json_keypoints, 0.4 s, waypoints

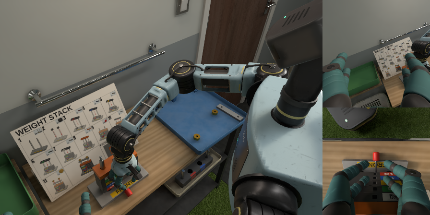R 455 30 92, 1 0 -100, 46 89 1, 29, tips 19 -22 131, 19 23 131, -19 23 131, -19 -23 131. L 444 323 416, 77 -63 -7, -62 -72 -32, 112, tips 19 66 131, 19 -66 131, -19 -66 131, -19 66 131. Base. Camera 190 451 871, 24 -71 -66, -94 -34 3
{"right": {"points": [454.1, 29.7, 211.7, 443.9, 8.2, 91.5, 466.3, 51.8, 91.8], "thumb": [18.6, -22.2, 131.2], "index": [18.6, 23.0, 131.4], "middle": [-18.6, 22.8, 131.3], "ring": [-18.6, -22.9, 131.0]}, "left": {"points": [350.9, 398.2, 424.8, 402.9, 275.1, 395.4, 484.2, 369.9, 436.9], "thumb": [18.5, 66.1, 131.0], "index": [18.6, -66.1, 131.0], "middle": [-18.6, -66.1, 131.0], "ring": [-18.6, 66.2, 131.0]}, "base": [0.0, 0.0, 0.000]}

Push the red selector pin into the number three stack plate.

{"right": {"points": [415.9, 53.7, 180.7, 417.2, 24.2, 61.8, 441.2, 66.9, 61.6], "thumb": [18.6, -22.1, 131.3], "index": [18.6, 23.8, 131.6], "middle": [-18.6, 23.0, 131.3], "ring": [-18.6, -23.4, 131.1]}, "left": {"points": [350.9, 398.2, 424.8, 402.9, 275.2, 395.2, 484.2, 369.9, 437.0]}, "base": [0.0, 0.2, 0.000]}
